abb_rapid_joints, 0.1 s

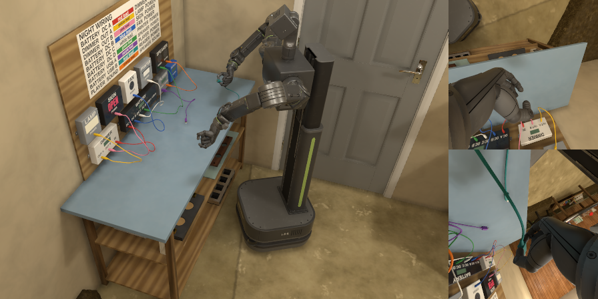R joints 64 119 -107 129 -6 34 -58, 316 -342 946, 94 32 -10, -32 75 -58, 5, tips 16 26 91, 15 51 92, 6 38 53, -9 36 47, -18 35 42. L joints -46 137 25 130 40 -49 -69, 526 246 993, 98 8 -19, 19 1 98, 12, tips 14 -22 91, 14 -57 91, 5 -36 62, -8 -34 56, -18 -33 50. Torso joints 712. Base. Camera 714 1647 2120, -17 -75 -64, -98 20 3
T_ROB_R: MoveAbsJ [64.3,118.8,-106.9,129.2,-6.2,33.8,-57.9], vmax, fine, tool0;
T_ROB_R: g_MoveTo 5.5;
T_ROB_R: Set_thumb [16.0,26.0,90.7];
T_ROB_R: Set_index [15.0,50.7,91.8];
T_ROB_R: Set_middle [5.6,37.5,53.1];
T_ROB_R: Set_ring [-8.5,35.6,46.7];
T_ROB_R: Set_little [-18.3,35.2,42.5];
T_ROB_L: MoveAbsJ [-46.1,136.9,25.4,130.2,39.7,-48.6,-69.1], vmax, fine, tool0;
T_ROB_L: g_MoveTo 12.0;
T_ROB_L: Set_thumb [14.1,-21.9,90.5];
T_ROB_L: Set_index [14.3,-56.8,91.2];
T_ROB_L: Set_middle [5.4,-36.4,62.1];
T_ROB_L: Set_ring [-8.3,-33.6,55.5];
T_ROB_L: Set_little [-18.1,-32.7,49.9];
Set_torso [711.5];
Set_base [0.0,0.0,0.0];

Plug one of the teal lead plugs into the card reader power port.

T_ROB_R: MoveAbsJ [72.1,125.0,-114.3,129.1,-2.3,26.6,-67.6], vmax, fine, tool0;
T_ROB_R: g_MoveTo 0.0;
T_ROB_R: Set_thumb [17.5,48.5,76.3];
T_ROB_R: Set_index [19.7,29.4,76.1];
T_ROB_R: Set_middle [5.6,38.0,52.5];
T_ROB_R: Set_ring [-8.6,36.2,46.5];
T_ROB_R: Set_little [-17.8,34.5,43.3];
T_ROB_L: MoveAbsJ [-46.2,137.0,25.4,130.0,39.8,-48.5,-69.1], vmax, fine, tool0;
T_ROB_L: g_MoveTo 11.9;
T_ROB_L: Set_thumb [14.3,-22.5,90.4];
T_ROB_L: Set_index [13.8,-56.8,91.2];
T_ROB_L: Set_middle [5.4,-36.5,62.0];
T_ROB_L: Set_ring [-8.4,-33.9,55.2];
T_ROB_L: Set_little [-18.0,-32.8,49.8];
